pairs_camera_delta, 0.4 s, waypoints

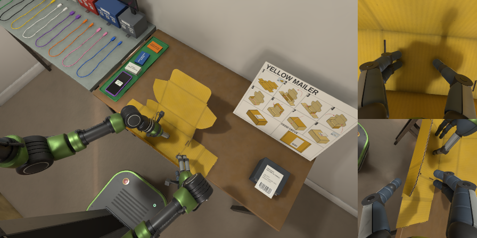R 0 206 882, -24 -38 89, 15 -92 -35, 66, tips 0 -42 146, 12 41 146, -12 41 147. L -92 52 990, 17 10 98, 80 56 -19, 64, tips 0 41 146, 12 -40 147, -12 -39 147. Base. Camera 1757, -2 -38 -93

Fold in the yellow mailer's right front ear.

R: position x=+15 y=-14 z=+0 rotation rx=+0.6 ry=-0.5 rz=-1.1 grip=-1 index index_x=+0 index_y=+0 index_z=+0 middle middle_x=+0 middle_y=+0 middle_z=+0 | L: position x=-1 y=+5 z=+10 rotation rx=+0.1 ry=-1.0 rz=+0.2 grip=+12 thumb thumb_x=+0 thumb_y=+11 thumb_z=+1 index index_x=+0 index_y=+0 index_z=+0 middle middle_x=+0 middle_y=-1 middle_z=+0 | base forward=+0 left=+0 turn_left=+0.0
